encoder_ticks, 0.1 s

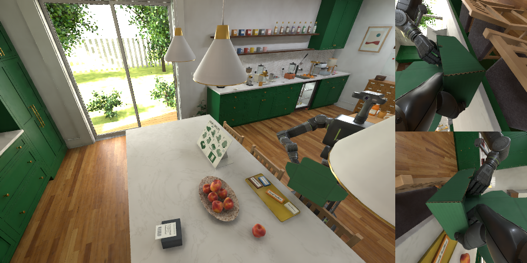R joints 55 34 -47 90 72 -57 -70, 587 -105 121, 65 5 -76, -8 100 0, 5, tips 16 35 124, 21 54 125, 4 55 126, -12 56 121, -27 52 109. L joints 45 36 -46 101 51 -52 -53, 569 110 98, 72 7 -69, -9 100 0, 5, tips 11 -36 123, 20 -57 124, 4 -55 126, -13 -56 122, -27 -57 109. Torso joints 380. Base. Camera 1628 165 1042, -50 -69 -53, -80 59 -1
2669,2433,1509,3075,2871,1400,1251,5,16,35,124,21,54,125,4,55,126,-12,56,121,-27,52,109,2565,2453,1523,3202,2625,1460,1443,5,11,-36,123,20,-57,124,4,-55,126,-13,-56,122,-27,-57,109,380,0,0,2048

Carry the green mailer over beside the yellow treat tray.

2670,2429,1507,3069,2869,1400,1252,0,19,54,117,21,46,122,4,47,122,-12,55,121,-26,52,108,2564,2453,1523,3197,2629,1463,1439,1,13,-54,117,20,-53,123,5,-45,121,-12,-53,121,-27,-57,109,380,5,6,2049
